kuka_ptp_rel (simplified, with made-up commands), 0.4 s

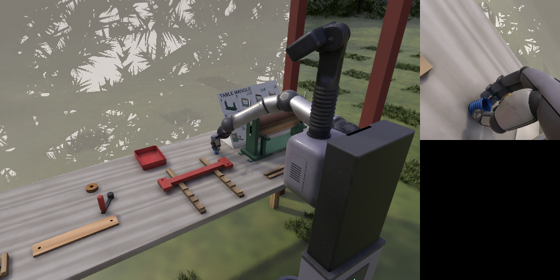R joints 104 6 42 66 -97 -37 74, 648 0 28, 0 0 -100, 100 0 0, 17, tips 13 26 104, 17 55 105, 3 55 105, -11 51 102. Torso joints 706. Base. Camera -456 660 771, 77 -43 -47, -51 -86 -3

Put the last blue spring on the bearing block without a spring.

PTP_REL {A1 6.30, A2 4.92, A3 1.08, A4 10.26, A5 -1.01, A6 0.89, A7 -2.44}
GRIP(0.4)
SET_thumb({thumb_x 0.2, thumb_y -0.5, thumb_z -0.3})
SET_index({index_x -0.1, index_y -1.1, index_z -0.5})
SET_middle({middle_x -0.1, middle_y -0.9, middle_z -0.3})
SET_torso({t1 0.9})
